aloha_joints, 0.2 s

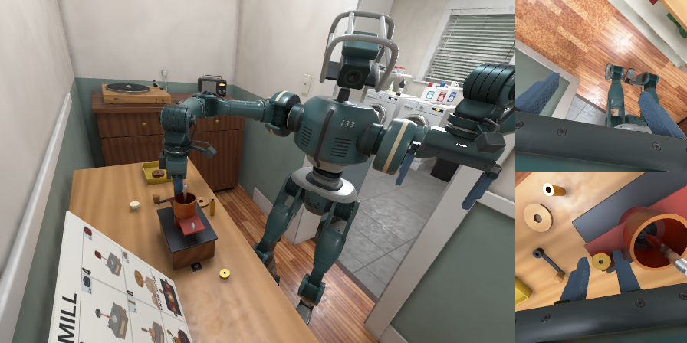R joints 94 37 -87 75 -89 97 -100, 556 -238 141, -1 -1 -100, 67 74 -1, 34. L joints -11 127 34 108 131 -95 35, 357 312 316, 0 0 -100, 0 -100 0, 110. Torso joints 372. Base. Camera 912 220 529, -76 -45 -47, -56 82 13
[-0.192, 2.218, 0.594, 1.887, 2.281, -1.653, 0.608, 1.00, 1.638, 0.653, -1.513, 1.302, -1.550, 1.690, -1.752, 0.31, 0.372, 0.000, 0.000, 0.000]

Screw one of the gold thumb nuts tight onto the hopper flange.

[-0.192, 2.217, 0.593, 1.887, 2.280, -1.653, 0.607, 1.00, 1.631, 0.658, -1.505, 1.312, -1.561, 1.689, -2.272, 0.31, 0.372, 0.000, 0.000, 0.000]
